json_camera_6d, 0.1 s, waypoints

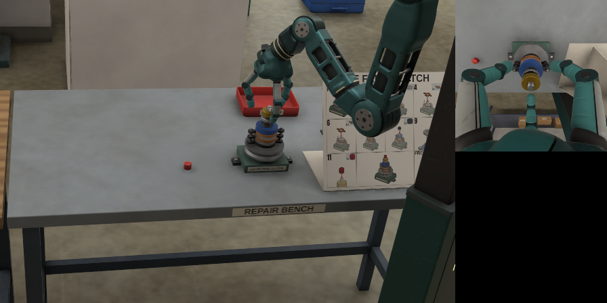R 105 -116 1954, -10 84 53, 95 24 -22, 79, tips 0 -44 152, 39 22 152, -47 27 153. Base. Camera 1087, 9 -84 -53
{"arm": {"position": [0.105, -0.116, 1.954], "rotation": [0.310, -0.479, 0.821, 0.946, 0.243, -0.215], "gripper": 0.079, "thumb": [0.000, -0.044, 0.152], "index": [0.039, 0.022, 0.152], "middle": [-0.047, 0.027, 0.153]}, "base": [0.000, 0.000, 0.000]}

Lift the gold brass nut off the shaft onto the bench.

{"arm": {"position": [0.107, -0.109, 1.944], "rotation": [0.310, -0.478, 0.822, 0.946, 0.242, -0.215], "gripper": 0.069, "thumb": [0.000, -0.036, 0.152], "index": [0.032, 0.018, 0.152], "middle": [-0.046, 0.027, 0.152]}, "base": [0.001, 0.000, 0.000]}
